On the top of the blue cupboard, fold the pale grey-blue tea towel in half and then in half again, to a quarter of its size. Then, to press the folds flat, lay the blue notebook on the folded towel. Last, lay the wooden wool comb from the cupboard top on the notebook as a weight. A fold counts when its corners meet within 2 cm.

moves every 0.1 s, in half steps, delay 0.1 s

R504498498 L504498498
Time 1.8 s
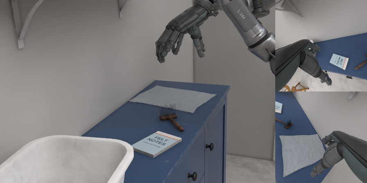C518 R556595695500600500401500484114t518487647i525624648m505625649r485625645l467623622e654553745 L530567554500600500599500516114t518513647i525376648m505376649r485375645l467377622e614574544

Rm500498500
Ri497500500m500477498r500488501l500497501
Ri495500500m500448482r500451492l502474508
R502496499i494500499m502436454r502430465l507437495
Rm503454449r503441437l509428462
Rm502481464r503473445l506454446
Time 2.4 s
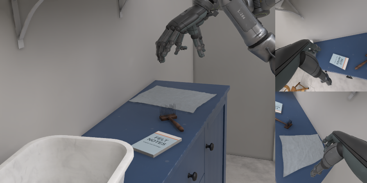C518 R556595695500600500401500484083t518487647i519620649m506556607r487553609l473559616e654553745 L530567554500600500599500516114t518513647i525376648m505376649r485375645l467377622e614574544

Rr501495470l501487457
Rm500499492l500500483
Ri499501500r500500498l501501493
R495506502500504500500t500503501i499498500r500500499l501501496
R483518512500510500500t500507501i500494500
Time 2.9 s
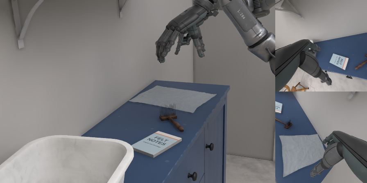C518 R556595695500600500401500484081t518487647i518619649m507552589r488548579l475546573e654553745 L530567554500600500599500515114t518513647i525376648m505376649r485375645l467377622e614574544

R465536525500520500500t500510501i500491500
R449554538500530500500t500511500i500490499
R436570548500538500500t500510500i500490500
R428578554501544502500t500510500i500490498
R425582558503546501500t500510499i500490492
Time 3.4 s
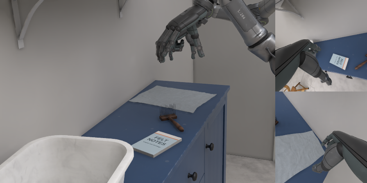C518 R545607704501600499400501507055t518504648i518602649m507552589r488548579l475546571e649567736 L530567554500600500599500516114t518513647i525376648m505376649r485375645l467377622e614574544

R423584559503546501500t500510495i500490486
R421584558503546501500t500511488i501491483 L503498497
R421584558503548501500t500511483i501491488
R424580556503546503500t501509485i502491494
R430574553503542503500t501508491i501496499
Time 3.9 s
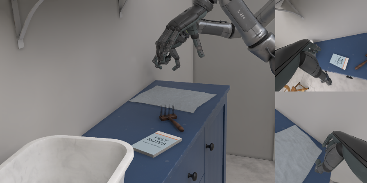C518 R527626717501600498409502540029t519522631i520586629m507552589r488548579l475546571e636579720 L530567554500600500599500516114t518513647i525376648m505376649r485375645l467377622e614574544

R444562545503536503500t501504497i501496500
R458546534503528503500i500497500
R474526520503518503500
R487510510t500502500
Rt500503500
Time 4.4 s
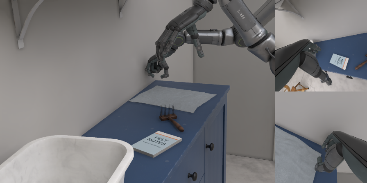C518 R518636724500600499418501557022t520526628i520581629m507552589r488548579l475546571e627581712 L530567554500600500599500516114t518513647i525376648m505376649r485375645l467377622e614574544

Rt500506498i501495498m500500498r500500499l500500499
Rt500502499i500499500m500500499r500501500l501500500
Rt500502500i500498500r500501500
Ri499502501m500500501r500500501l500500501
R504496498
R505494498
Ri500501500
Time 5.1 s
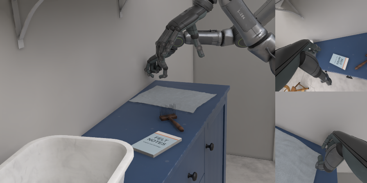C518 R517636724500600500418500557017t520531628i520580629m507552588r488548579l474546571e627582711 L530567554500600500599500516114t518513647i525376648m505376649r485375645l467377622e614574544

R504494498
hold
hold
R502510499t501503500i500497500
R503526501500498500500i500498499r500500499l501500499
R504546500t501510497i501491497m500500497r500500497l501501497
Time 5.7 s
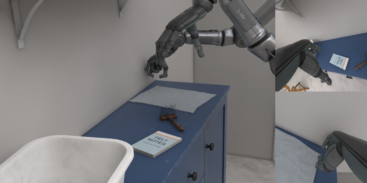C518 R518637724500600500418500557015t520532628i520580629m507552588r488548579l474546571e627582711 L530567554500600500599500516114t518513647i525376648m505376649r485375645l467377622e614574544

R503554501500498500500t500501500i500498500m500500501r500500499l501500500
R504550498t500502499i501496499m500501500l500500499
R503538497t501509496i502490496m500500498r500501498l500500498
R503522497t500498501i500501501m500500501r500500501l500500501
Rt500496502
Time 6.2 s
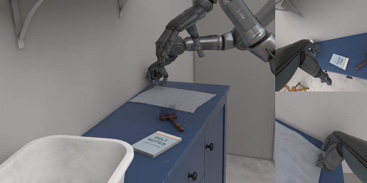C518 R518647724500600500417500556002t521541625i522570626m507552586r488548576l475547569e626585707 L530567554500600500599500516114t518513647i525376648m505376649r485375645l467377622e614574544

hold
R502496499
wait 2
R504498498
R504500498
R504502498
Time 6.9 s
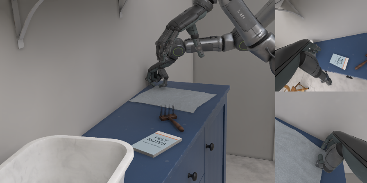C518 R518648724500600500417500556011t521535628i521577629m507551589r488548579l475546571e626585707 L530567554500600500599500516114t518513647i525376648m505376649r485375645l467377622e614574544

R502504499
R502504499
R502504499
hold
hold
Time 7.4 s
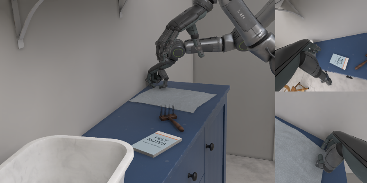C518 R518650724500600500417500556011t521535628i521577629m507551589r488548579l475546571e626585707 L530567554500600500599500516114t518513647i525376648m505376649r485375645l467377622e614574544

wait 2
R503498497
R503500497
R503502497
R502504499
R502504499
hold
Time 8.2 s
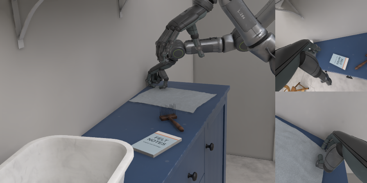C518 R518651724500600500417500556011t521535628i521577629m507551589r488548579l475546571e626585706 L530567553500600500599500516114t518513647i525376648m505376649r485375645l467377622e614574544

Ri499501501
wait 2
R505502498t500503500i500498501
R507502497t500505500i500496501
R511502495
R512502492i500496501
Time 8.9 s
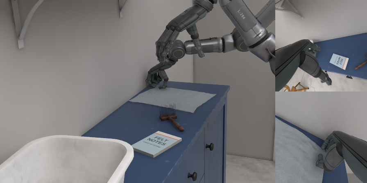C518 R518651724499600500417500556008t521537628i521575629m507551588r488548579l475546571e626585706 L530567553500600500599500516114t518513647i525376648m505376649r485375645l467377622e614574544

R512502492i500496501
R512504492t500501500i501496501
R511504495t500502500i501496501
R511502495t500503500i500496501
R511502495t500503500i500497501
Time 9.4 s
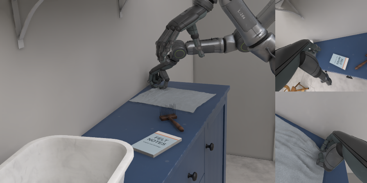C518 R519651723499600500417500556000t521542627i523567629m507551588r488548579l475546571e628586706 L530567553500600500599500516114t518513647i525376648m505376649r485375645l467377622e614574544

Rt500503500i500497501
Rt500503501i500497501
Rt500504501i500497501
Ri500497501
Rt500501500i500501501
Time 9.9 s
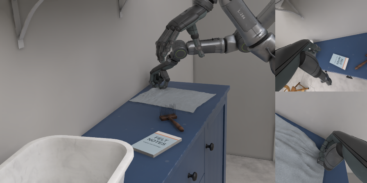C518 R520651722499600500417500556000t521545628i523563629m507551588r488548579l475546571e629587706 L530567553500600500599500516114t518513647i525376648m505376649r485375645l467377622e614574544

Rt501508495i501492496m500500498r500500498l500500499
Rt502517490i503485490m500500496r500500496l501500497
R505498498t504523486i505479486
R507482497t503522486m500500496r500500496l501501497
R512462492m500500496r500500497l501501497
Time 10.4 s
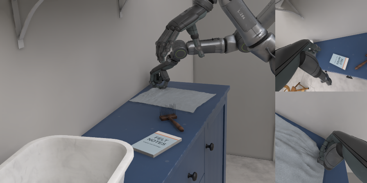C518 R520651722500600500417500556000t521547627i523562629m508551585r488548575l475546568e629587706 L530567554500600500599500516114t518513647i525376648m505376649r485375645l467377622e614574544

R515440489503500501500m500500496r500500497l501501497
R521430484503500503500m500500496r500501497l500500497
R524428480505500506500m500500496r500501497l500500497
R525436482503500507500m500500496r500501497
R521450484502500505500r499501497l500501497
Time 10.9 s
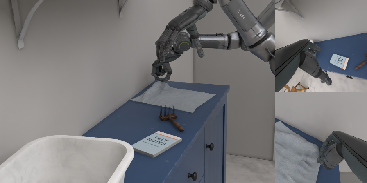C518 R524638720497600502417497556000t521547627i523562629m508552578r489548570l475547563e633586711 L530567553500600500599500515114t518513647i525376648m505376649r485375645l467377622e614574544

R517466488502500504500m500501498
Rm500501498r499501498
Rm500502498r500502499l500501499
Rr500502499
hold
hold
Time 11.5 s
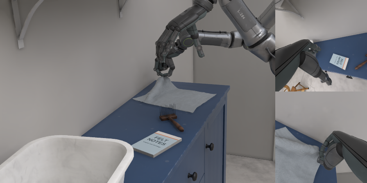C518 R526633718495600503418494556000t521547627i523562629m508554574r488551567l474549561e637586713 L530567553500600500599500516114t518513647i525376648m505376649r485375645l467377622e614574544

R515484489503500503500
R530470478505500506500
R549454463508500512500
R565448453508500514500
R576450444511500515500
R584458438511500515500
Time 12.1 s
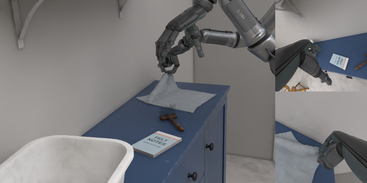C518 R532627713489599507418487556000t521547627i523562629m508554574r488551567l474549561e644588714 L530567554500600500599500515114t518513647i525376648m505376649r485375645l467377622e614574544

R589470434511500515500
R591482433511500515500
R592496432511500515500
R591510435511500515500
R590526436510500517500
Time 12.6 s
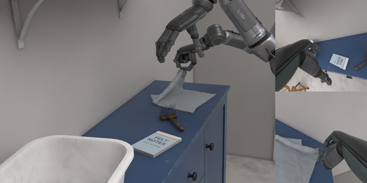C518 R552621699477596516421472554000t521547627i523562629m508554574r488551567l474549561e667601703 L530567553500600500599500516114t518513647i525376648m505376649r485375645l467377622e614574544

R586542437512500517500
R579558442512500517500
R571572448511500515500
R559582456510500513500
R547586463507500510500
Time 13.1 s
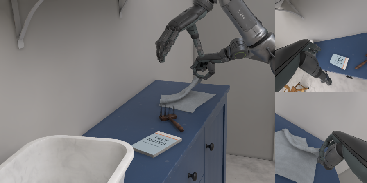C518 R569632687465591524425458551000t521547628i523562629m508554574r488551567l474549561e693611676 L530567553500600500599500516114t518513647i525376648m505376649r485375645l467377622e614574544

R534574474503500507500
R525558482502498505500
R515532489
R508514494
hold
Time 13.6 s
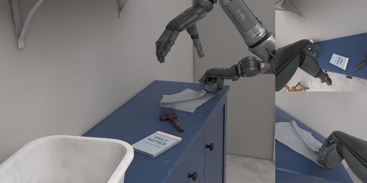C518 R574645683461588526427453550000t521547627i523562629m508554574r488551567l474549561e701611666 L530567554500600500599500516114t518513647i525376648m505376649r485375645l467377622e614574544

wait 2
Rt502519488i504483488m500500501l500500501
Rt501509494i502493494m500498504r500500503l501499504
Rt500497499i500506499m500499507r500496507l501497509
Rt499492500i498510500m500499508r500498506l500499506
Rt499491501i497510501m500500507l500499503
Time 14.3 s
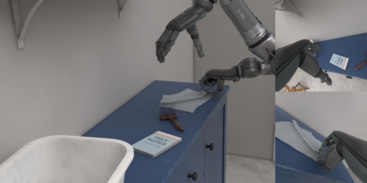C518 R575645683461588526427453550000t521547626i523565628m508552580r488548572l474547567e701611666 L530567554500600500599500515114t518513647i525376648m505376649r485375645l467377622e614574544

Rm500500503r500500502l501500502
Rt500498501i500502501m500500503r500500502l501499503
Rm500500503r500500502l501500502
Ri500499500r500500502l500500502
Rm500500502r500500502
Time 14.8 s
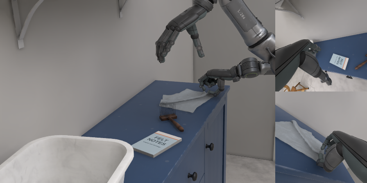C518 R574645683461588526427453550006t521539628i521573630m508552587r488548576l475547570e701611666 L530567554500600500599500516114t518513647i525376648m505376649r485375645l467377622e614574544

R506498495499500498500r500500502
R515500489496500495500r500500502
R524500485493500490500
R528502483492500488500
R529502481492500488500
R529502481492500488500
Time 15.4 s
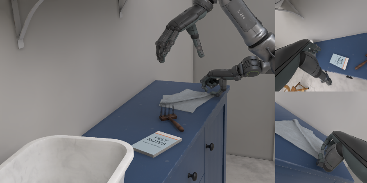C518 R578646681465591523425458551006t521539628i521573630m508552588r488548579l474547571e703611665 L530567553500600500599500516114t518513647i525376648m505376649r485375645l467377622e614574544

R530500478492500486500
R531496477490500487500
R528478479491502489500
R518444486494504492500
R491430495495514494500
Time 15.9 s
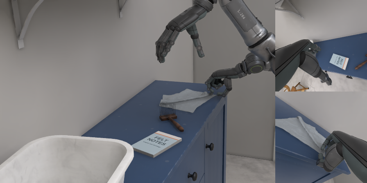C518 R585645676475595517422469554006t521539628i521573630m508552588r488548579l474547571e705611662 L530567553500600500599500516114t518513647i525376648m505376649r485375645l467377622e614574544

R456440504491526495500
R428464515489536494500
R412482520488542492500
R409490521488544492500
R411492520490546492500
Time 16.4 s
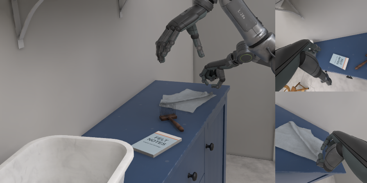C518 R573636678482597514434478572006t521539628i521573630m508552588r488548579l474547571e679614667 L530567554500600500599500516114t518513647i525376648m505376649r485375645l467377622e614574544

R411492520490546493500
R411492520490544493500
R411494522489544494500
R411496522489544494500
R413498521489544494500
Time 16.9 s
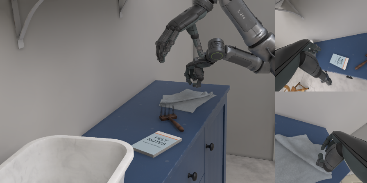C518 R556635682491599510458487590006t521539628i521573630m508552588r488548579l474547571e653611671 L530567553500600500599500516114t518513647i525376648m505376649r485375645l467377622e614574544

R413498521489544494500
R415500521489542494500
R421502520489540494500
R435502516491534495500
R451502513494526496500
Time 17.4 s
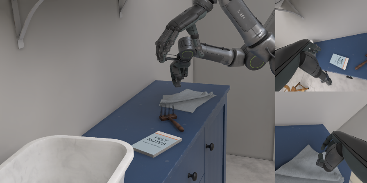C518 R535637687499600502492498600006t521539628i521573630m508552588r488548579l474547571e620597674 L530567554500600500599500516114t518513647i525376648m505376649r485375645l467377622e614574544

R470500507497516497500
R486498502
hold
hold
hold
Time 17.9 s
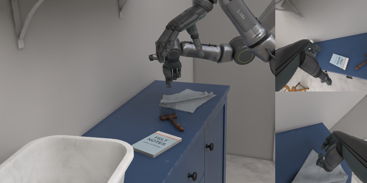C518 R530637688501600500502500600006t521539628i521573630m508552588r488548579l474547571e614593674 L530567554500600500599500516114t518513647i525376648m505376649r485375645l467377622e614574544

R505516502t500498500i500502500
R508534503501502502500t500495500i500505500
R509552505t500492501i499508500
R508558503
R507554501t499496500
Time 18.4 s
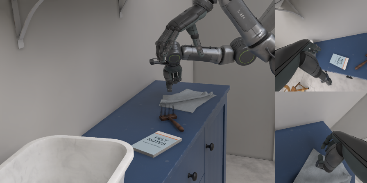C518 R530645689500600500503500600016t521532629i520580630m508552588r488548579l474547571e616595673 L530567554500600500599500516114t518513647i525376648m505376649r485375645l467377622e614574544

R506542499t500499499
R504524498
hold
hold
hold
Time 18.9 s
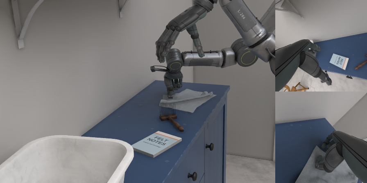C518 R531651689500600500503500600018t520531628i520581629m508552588r488548579l474547571e617595672 L530567553500600500599500516114t518513647i525376648m505376649r485375645l467377622e614574544

hold
Rt500503500i500497500
R502500495t500505500i500495500
R501500493
R502500490i500496501
R502500490i500496501
R502500490i500496501
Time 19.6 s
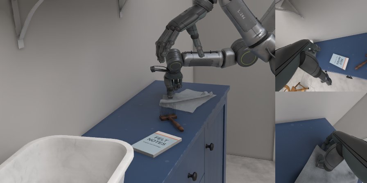C518 R531651688500600500503500600010t520536628i521576629m508552588r488548579l474547571e617595671 L530567553500600500599500516114t518513647i525376648m505376649r485375645l467377622e614574544

R502500490t500502500i500496500
R504502489t500503500i500495500
R504502489
R504500489t500503501i500496501
R504500489i500496501
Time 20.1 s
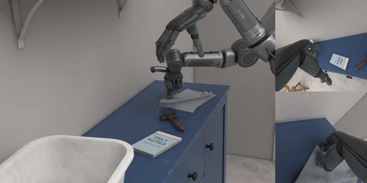C518 R531651687500600500503500600003t520540627i522569629m508552588r488548579l474547571e617596670 L530567553500600500599500516114t518513647i525376648m505376649r485375645l467377622e614574544

R501502488t500502501i500496501
R502502490t500503500i500496500
Rt500504500i500495500
Rt500504500
Rt500500499i500499500
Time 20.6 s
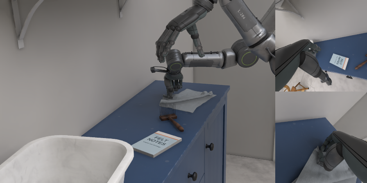C518 R530651686499600501503499600000t521543628i522566630m508552588r488548579l474547571e616596669 L530567553500600500599500516114t518513647i525376648m505376649r485375645l467377622e614574544

Rt501508496i501493496m500500499r500500498l501500498
Rt502516491i503486491m500500496r500500496l501500497
R503502497t503522488i504481487
Rm500500496r500500497l501501497
Rm500500496r500500497l501501497
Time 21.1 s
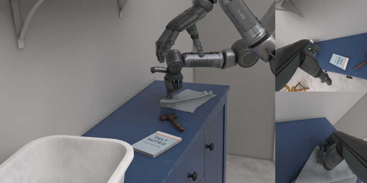C518 R531651685500600500503500600000t521546626i523563628m508552585r488548575l475547569e616596669 L530567554500600500599500516114t518513647i525376648m505376649r485375645l467377622e614574544

R503490497m500500496r500500497
R504474494m500500496r500500497l500500497
R508450488499492503500m500500496r500501497l500500497
R511430480501484506500r500501497
R514432476502478510500m500501497r500501497l500501497
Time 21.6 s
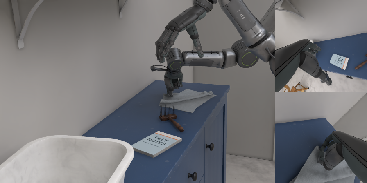C518 R531646684499600500500500600000t521547627i523563628m508552578r489549570l475548564e618597670 L530567554500600500599500516114t518513647i525376648m505376649r485375645l467377622e614574544

R512446477502478510500r499501497
R509466485503482507500m500501498
R505482491r499502499l500501499
Rr500502499
Rl500501499
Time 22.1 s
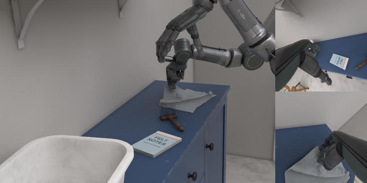C518 R532637681493600501488498599000t521547627i523563628m508553575r488550567l474549561e623600670 L530567554500600500599500515114t518513647i525376648m505376649r485375645l467377622e614574544

hold
hold
hold
R507490490499494503500
R510482482501484506500
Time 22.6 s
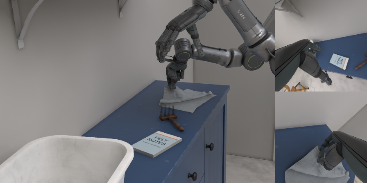C518 R532637681493600501487498599000t521547627i523563628m508553575r488551567l474550560e624600670 L530567554500600500599500515114t518513647i525376648m505376649r485375645l467377622e614574544

R517472468502474510500
R521466458504466514500
R525466447503462516500i504481488
R526468445504460518500
R527476442504460518500
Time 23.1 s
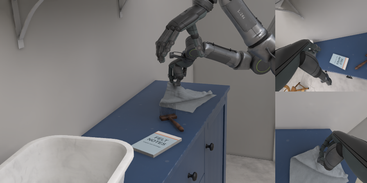C518 R536631672483599500464494593000t520547627i523563628m508553575r488551567l474550560e635606667 L530567553500600500599500516114t518513647i525376648m505376649r485375645l467377622e614574544

R528482439504460518500
R529490437504458518500
R530494436504458518500
R529502437504458518500
R529510439504460518500
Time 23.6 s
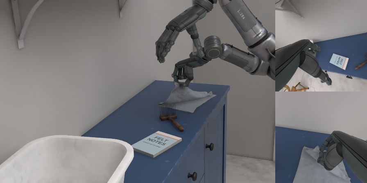C518 R540629660472596497441485579000t520547627i523563628m508553575r488551567l474550560e649611660 L530567553500600500599500516114t518513647i525376648m505376649r485375645l467377622e614574544

R526518440502460519500
R527526442502458519500
R525532447502458519500
R523540453502460519500
R522550455503462516500
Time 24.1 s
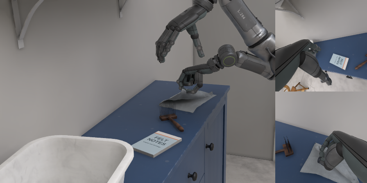C518 R546635646461592489421473555000t519547627i523563628m508553575r488551567l474550560e670615653 L530567553500600500599500516114t518513647i525376648m505376649r485375645l467377622e614574544

R519560459503464516500
R516558467501474513500
R514550476500482509500
R508530488
hold
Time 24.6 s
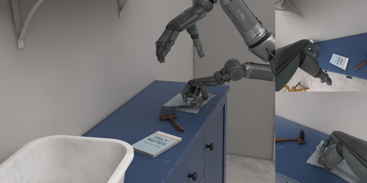C518 R548645640457588483415466539000t519547627i523562628m508553575r488551567l474550560e678615652 L530567554500600500599500516114t518513647i525376648m505376649r485375645l467377622e614574544

hold
hold
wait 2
R510494493
R518492487
R526494484
